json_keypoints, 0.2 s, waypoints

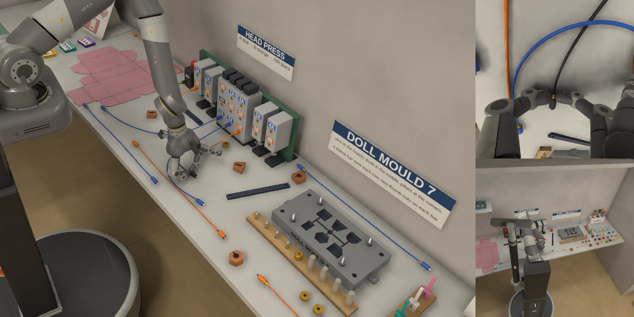R 491 -169 5, 15 -16 -97, 93 36 8, 5, tips 0 -17 157, 30 125 157, 0 11 160, -30 125 157. Base. Camera -28 -1224 1107, 42 62 -66, 86 -51 6
{"arm": {"points": [472.5, -149.1, 121.7, 479.0, -173.4, 3.7, 502.1, -164.3, 5.7], "thumb": [0.0, -17.3, 157.0], "index": [30.3, 124.8, 156.9], "middle": [0.0, 11.0, 160.0], "ring": [-30.3, 124.5, 157.2]}, "base": [0.0, 0.0, 0.000]}

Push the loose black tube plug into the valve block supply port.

{"arm": {"points": [473.3, -148.5, 120.0, 482.4, -171.7, 2.2, 501.0, -164.5, 3.9], "thumb": [0.0, 3.7, 143.0], "index": [30.3, 116.8, 163.9], "middle": [0.0, -22.0, 133.0], "ring": [-30.3, 115.5, 165.2]}, "base": [0.1, 0.0, 0.000]}
